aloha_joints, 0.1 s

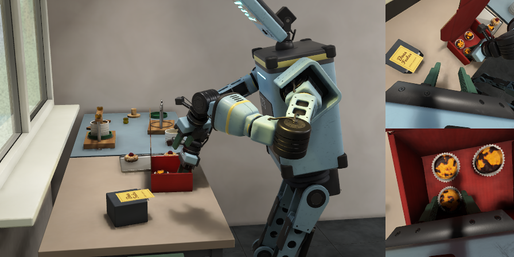R joints 73 3 -90 87 -137 83 79, 434 78 21, 34 6 -94, 14 -99 -1, 55. L joints 60 71 -44 124 -94 66 -5, 427 263 226, 37 -46 -81, -79 -62 0, 44. Torso joints 505. Base. Camera 453 1843 703, -4 -97 -26, -100 4 0
[1.050, 1.245, -0.769, 2.173, -1.633, 1.157, -0.081, 0.40, 1.277, 0.046, -1.569, 1.525, -2.394, 1.448, 1.380, 0.50, 0.505, 0.000, 0.000, 0.000]

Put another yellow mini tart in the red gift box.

[1.050, 1.245, -0.769, 2.173, -1.633, 1.157, -0.081, 0.40, 1.276, 0.046, -1.570, 1.525, -2.396, 1.447, 1.381, 0.63, 0.504, 0.000, 0.000, 0.000]
